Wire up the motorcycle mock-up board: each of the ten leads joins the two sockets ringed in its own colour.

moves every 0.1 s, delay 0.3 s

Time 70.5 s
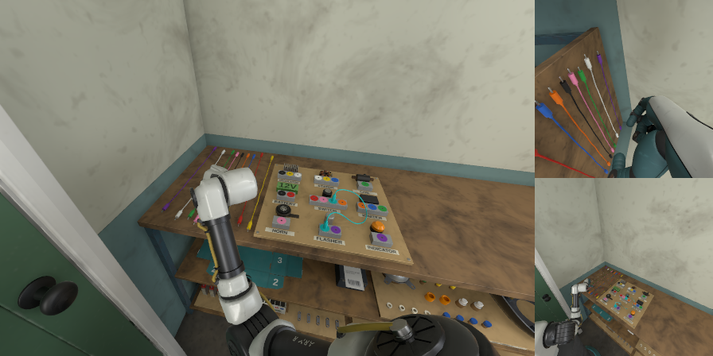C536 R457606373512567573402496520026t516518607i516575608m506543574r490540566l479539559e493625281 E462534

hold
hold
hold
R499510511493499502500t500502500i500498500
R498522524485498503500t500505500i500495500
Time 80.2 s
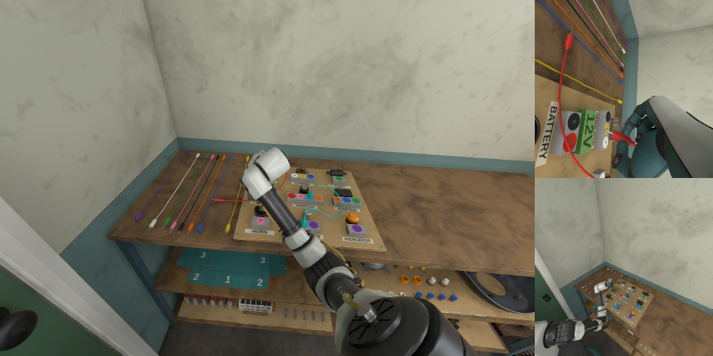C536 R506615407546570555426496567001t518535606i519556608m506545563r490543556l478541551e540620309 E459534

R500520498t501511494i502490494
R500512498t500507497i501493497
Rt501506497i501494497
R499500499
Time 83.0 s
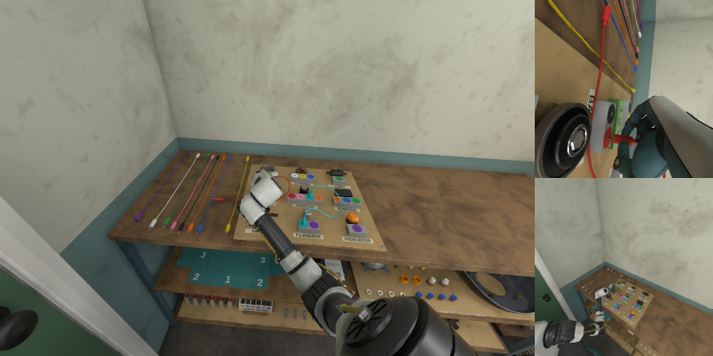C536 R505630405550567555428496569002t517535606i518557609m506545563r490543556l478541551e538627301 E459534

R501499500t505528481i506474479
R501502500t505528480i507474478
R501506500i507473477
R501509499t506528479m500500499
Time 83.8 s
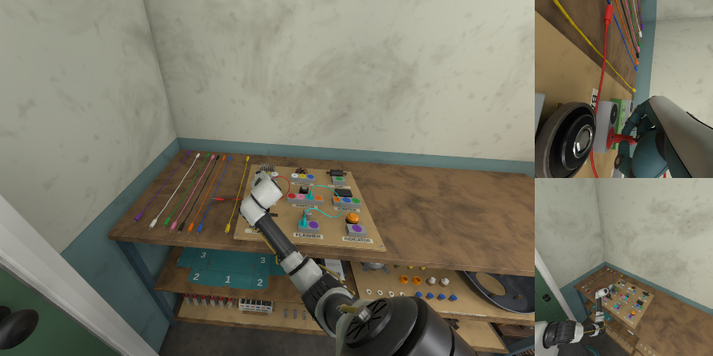C536 R506632406549566556428495569000t516536606i518558609m506545563r490543556l478541551e538628300 E459534

R499512500
R499513499
R500514498
hold
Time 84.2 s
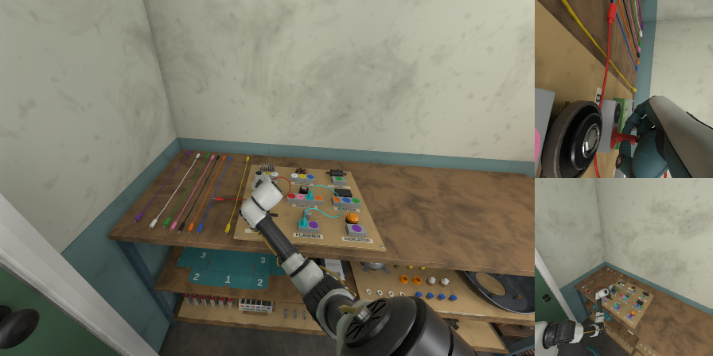C536 R506633406549566556428495569000t514537605i518558609m506545563r490543556l478541551e538628300 E459534

R500510500
hold
hold
R499505500
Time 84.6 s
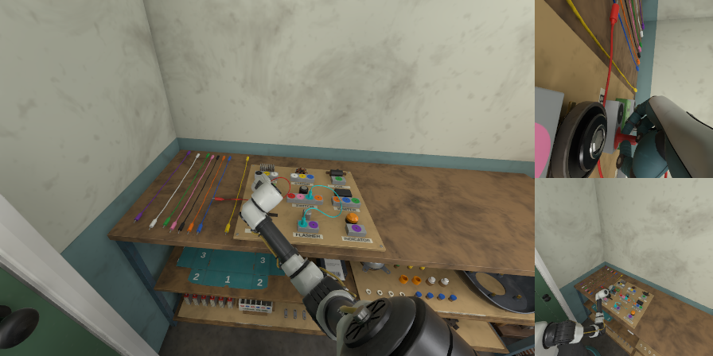C536 R506634406549566557428494569000t514537605i518558609m506545563r490543556l478541551e539628300 E459534

R499500500
R499496500
R499494500
R499497500
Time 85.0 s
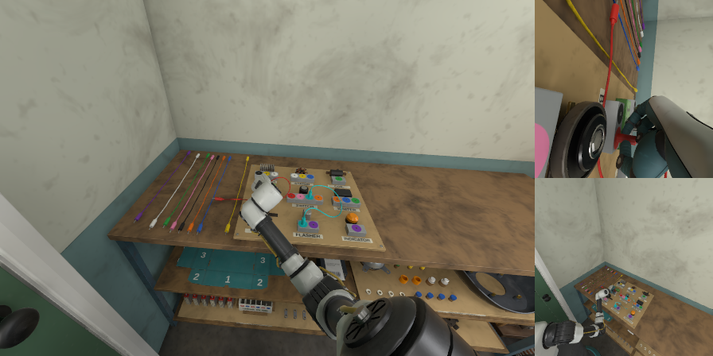C536 R506634405549567556428495569000t514537605i518558609m506545563r490543556l478541551e538628300 E459534

R499500499
R499501499
hold
hold
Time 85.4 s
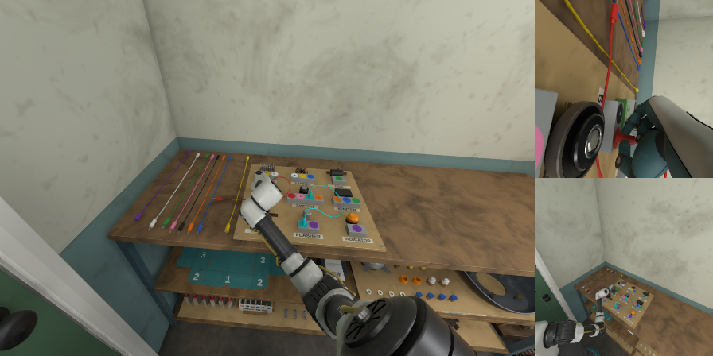C536 R506634405550567556428496569000t515537606i518558609m506545563r490543556l478541551e538628299 E459534

Rt506524484i506475480m500500501r500500501
R499500500t504510494i503489491m500499505r500499502l500499501
R498499499t501491501i499509498m500501507r500499505l501498506
R497498498t500483501i498517498m500499509r500498505l501498507
R495492495t500481501i496519499m500499507r500499505
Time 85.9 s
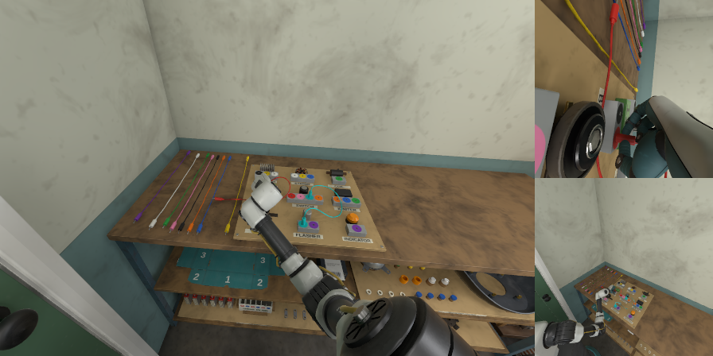C536 R506634405550567556428496569000t516536606i519558609m506545564r490543557l478541551e538628300 E459534

R494484492t500488500i498510500l500500504
R492475489t500497500r500500502l500500502
R491469488i500499501r500500502
R491462489
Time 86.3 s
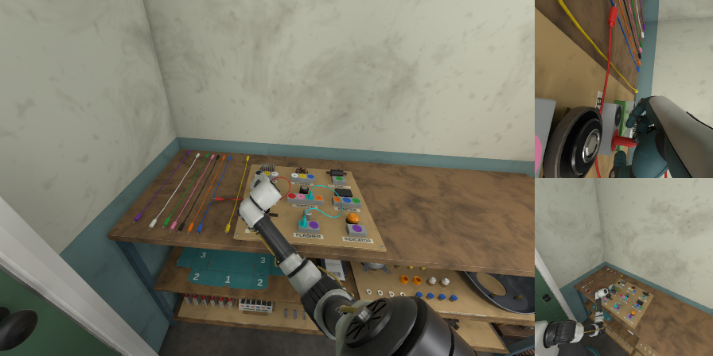C536 R504630403550567555428496569027t516518606i516576607m506544574r490541563l479539559e537628299 E459534

R492458491
R494458493r500499501
R497463495
R499476497
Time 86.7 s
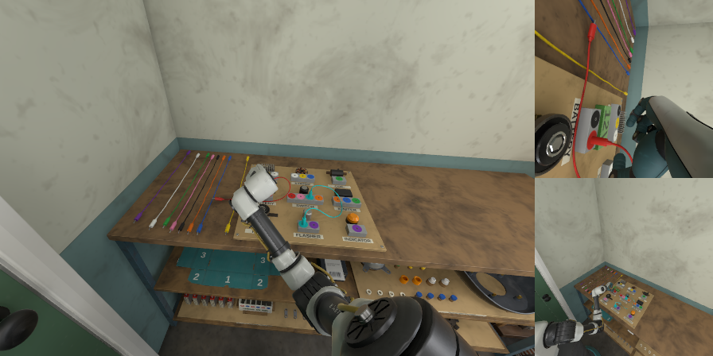C536 R501616400550567556428496569026t516518607i516575608m506544574r490541565l479539560e531626302 E459534

hold
hold
hold
hold
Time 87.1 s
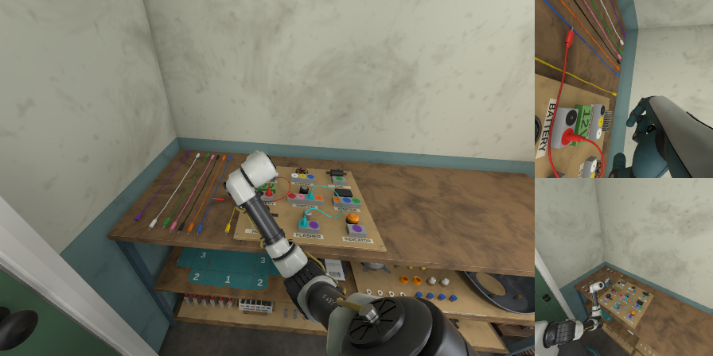C536 R500607399550567555428496569026t516519607i516575608m506544574r490540566l479539560e527623306 E459534

R493499500499503507500t501505500i501495500
R487501502497507513500
R484501504496509516500i501495500
R484501503496509516500i500495500
R484501503496509516500
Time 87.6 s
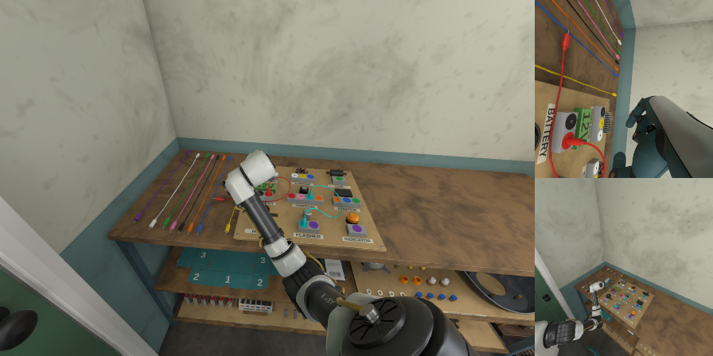C536 R497607399546572552432491573021t517522607i517571608m506544574r490540566l479539560e525623307 E459534

R484501502496508516500t500502500i500498500
R483501502496508516500t500503500
R483502502495509516500t500501499i500498499
R483502502495509515500t501504498i501494498m500500498r500500498l500500498
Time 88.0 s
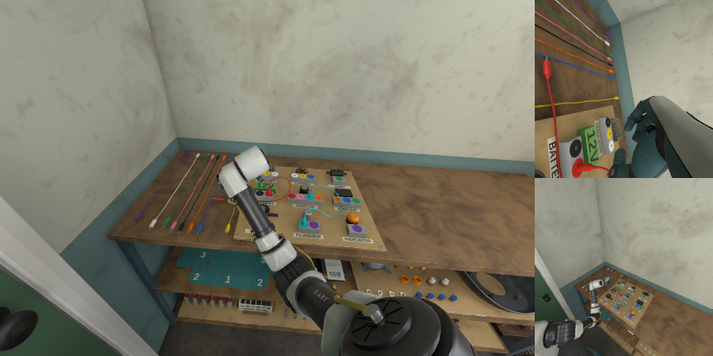C536 R490609401533585541446481582016t517524607i517567608m506544574r490540566l479539560e519621308 E459534

R483504502495509515500t500501499i500498499m499500500r500500501l501500500
R483505502495509515500t500501501i499502501m500500501r500500501
R483506501495509515500i499504501l500500501
R483508501495510515500
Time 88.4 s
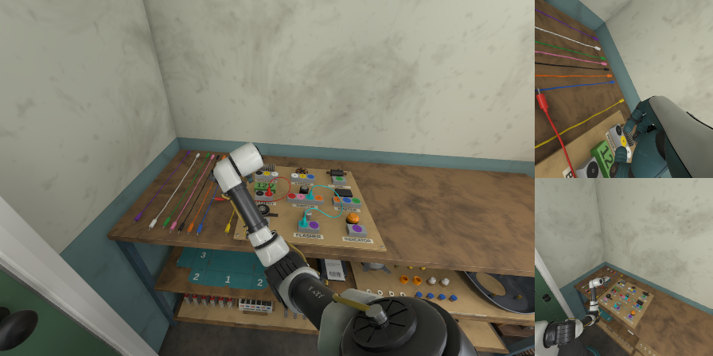C536 R482612402517593531462477590011t517528605i518563607m506544573r490540565l479539559e515619310 E459534

R483511501494510515500
R483515500494510515500
R484518499494510514500
R486520499493510513500
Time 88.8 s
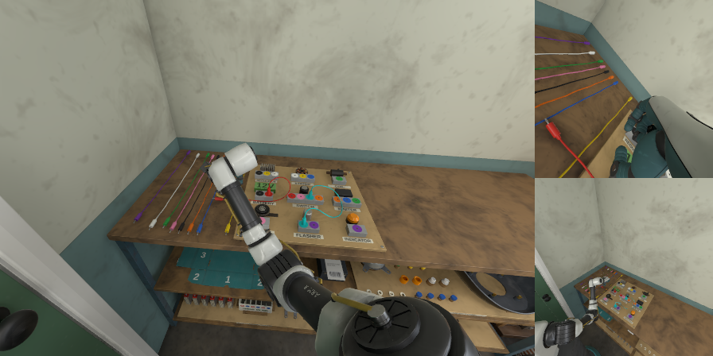C536 R474616402500598522480479596013t517528607i517567608m506544574r490540566l478539560e511617310 E459534

R486521498493510514500
R486521498493510514500
R485523498493511513500
R486522498493511513500
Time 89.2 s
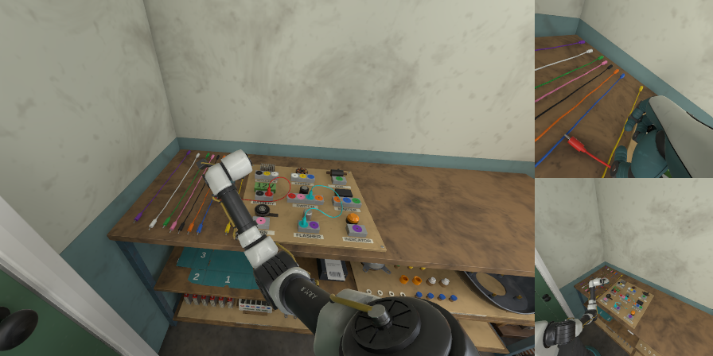C536 R467625402482598513499486599013t517528607i517567608m506544574r490540566l478539560e509618308 E459534

R487521497494510512500
R492512497496506507500
hold
hold
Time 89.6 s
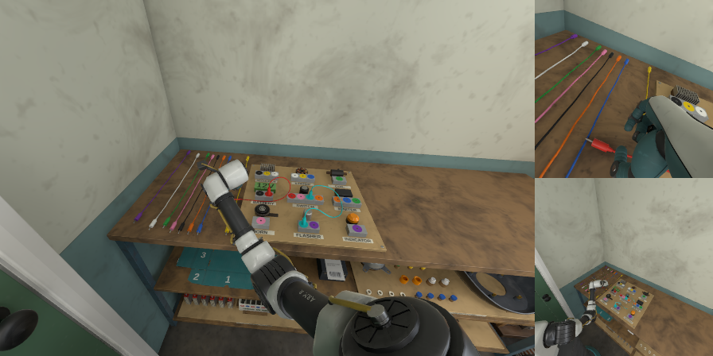C536 R460636401464593507517499599013t517528607i517567608m506544574r490540566l478539560e508619306 E459534

hold
R493504500500496501500
R486510501501493501500
R489514500501495500500
R496516499500498500500
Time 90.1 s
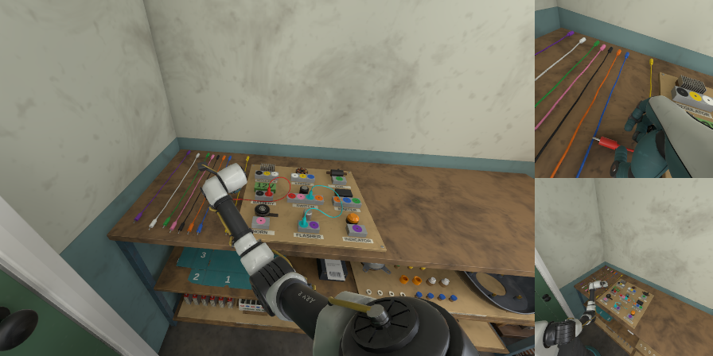C536 R458637402463593506516500599013t517528607i517567608m506544574r490540566l478539560e507619306 E459534

R500514498
R501509499
R500504499
hold
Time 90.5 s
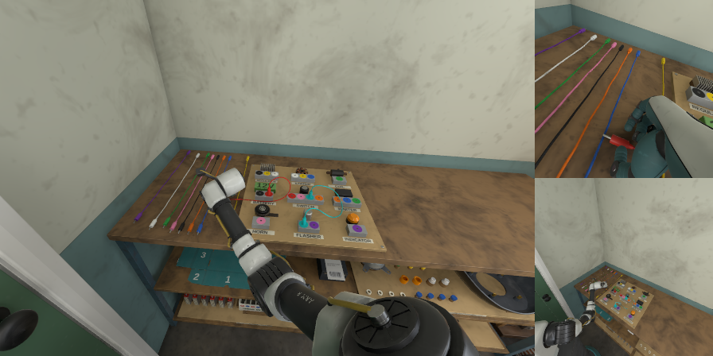C536 R456644402463593504511500599013t517528607i517567608m506544574r490540566l478539560e507620305 E459534

Rt500499500
hold
Rt500505500i501495500
Rt500504501
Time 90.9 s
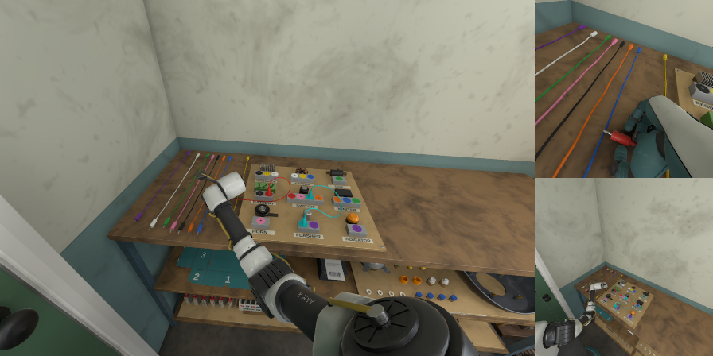C536 R456645402462593504511500599013t518528606i517567607m506544574r490540566l478539560e507620305 E459534

hold
Rt499502500i500495500
hold
Rt499502500i500495500
Rt500503501i501496501
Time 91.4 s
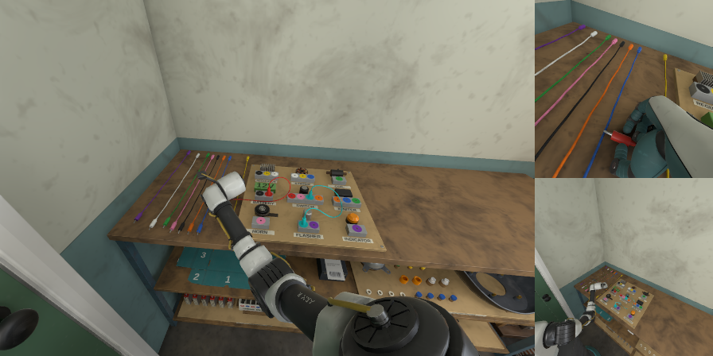C536 R456645402462593504511500599007t518531606i518562608m506544574r490540566l478539560e507620305 E459534

Rt500503501i501496501
Rt500502499i500498499m500500499
Rt500507496i501494495m500500497r500500497l501500498
Rt501512493i502489492
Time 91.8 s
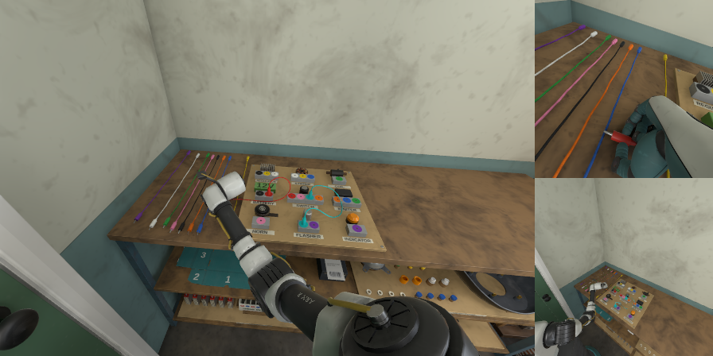C536 R456645402462593504511500599003t518533606i519557608m506544574r490540566l478539560e507620305 E459534

Rt501512494m500500497r500500497l501500497
R500499498t501513494i502488494m500500497r500500497
R500494498m500500497r500500497l501500497
R500487498m500500497r500500497
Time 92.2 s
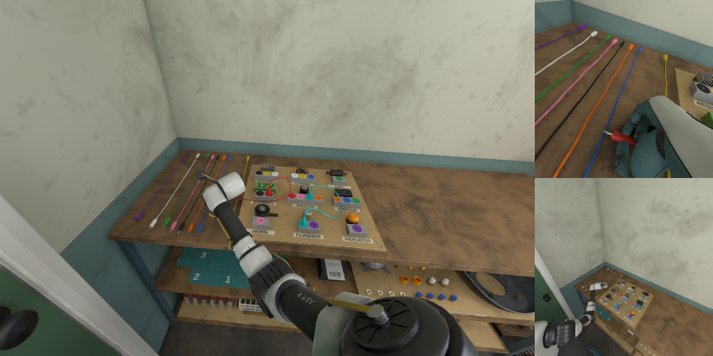C536 R456645402462593504511500599000t518535605i519556606m506544572r490540563l479539558e507620305 E459534

R500476499t502511494i499489494m500500497r500500497l500500498
R502467499501499499500t502507497i498493497m500500497l500500498
R512458503505497495500t502505497i497495497m500500497r500501497l500500498
R523455507509494490500m500500497l500501498
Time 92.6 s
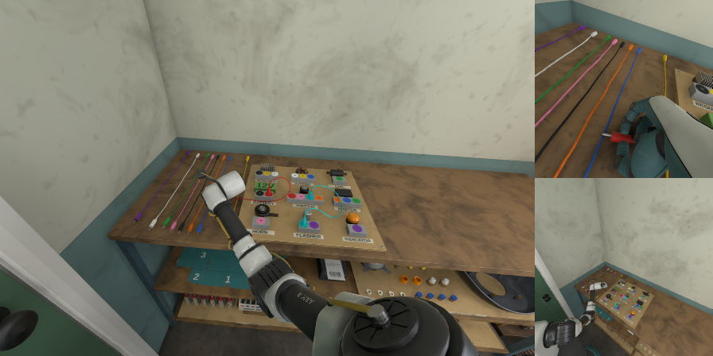C536 R456642402463593504511500599000t517535606i522556607m506544568r490540560l480539555e506619306 E459534

R532456509510492487500m500501498
R536461507510492486500m500501498r499501499l500501499
R540469505509493485500
R543476504509493484500
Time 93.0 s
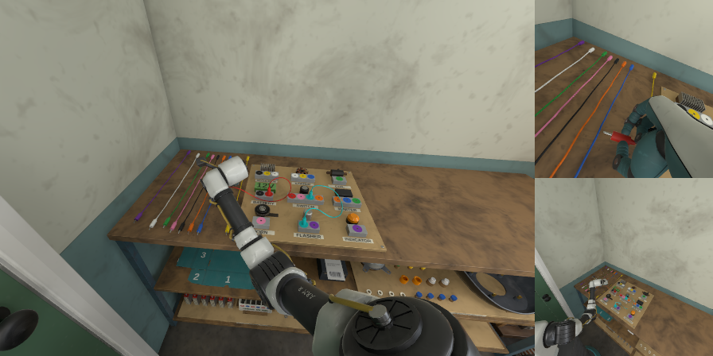C536 R463626404471595510505491599001t518534606i519557607m506544564r491541557l479540552e509616310 E459534

R543483503508493483500i501494498r500502499l500501499
R543487502507494483500
R542490500506494483500
R541492499506494483500
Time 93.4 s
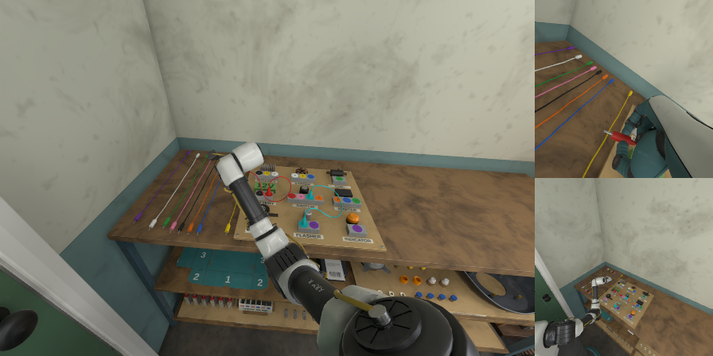C536 R483614408494597522488477597002t518534606i519557608m506545562r490542556l478541551e520616314 E459534

R540493499505494482500
R538495498505494482500
R535497497504494482500
R535499497503494481500
